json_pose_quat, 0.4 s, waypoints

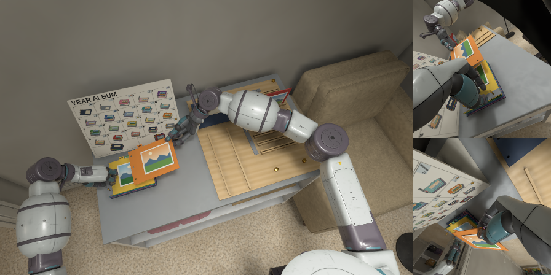R 796 294 145, -38 91 -16, 3 -17 -99, 0, tips 22 48 152, 30 66 154, 5 66 154. L 688 584 80, 3 -4 -100, -11 99 -4, 13, tips 21 -41 154, 30 -75 154, 6 -75 154. Base. Camera 320 239 1080, 43 -9 -90, -22 -98 0
{"right": {"position": [0.796, 0.294, 0.145], "rotation": [0.631, -0.750, -0.136, 0.140], "gripper": 0.000, "thumb": [0.022, 0.048, 0.152], "index": [0.030, 0.066, 0.154], "middle": [0.005, 0.066, 0.154]}, "left": {"position": [0.688, 0.584, 0.080], "rotation": [0.012, -0.055, 0.998, -0.019], "gripper": 0.013, "thumb": [0.021, -0.041, 0.154], "index": [0.030, -0.075, 0.154], "middle": [0.006, -0.075, 0.154]}, "base": [0.000, 0.000, 0.000]}

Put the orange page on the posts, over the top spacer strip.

{"right": {"position": [0.795, 0.317, 0.142], "rotation": [0.637, -0.746, -0.134, 0.142], "thumb": [0.023, 0.071, 0.143], "index": [0.029, 0.053, 0.148], "middle": [0.006, 0.058, 0.150]}, "left": {"position": [0.700, 0.611, 0.107], "rotation": [0.006, -0.171, 0.985, -0.017], "thumb": [0.021, -0.041, 0.153]}}
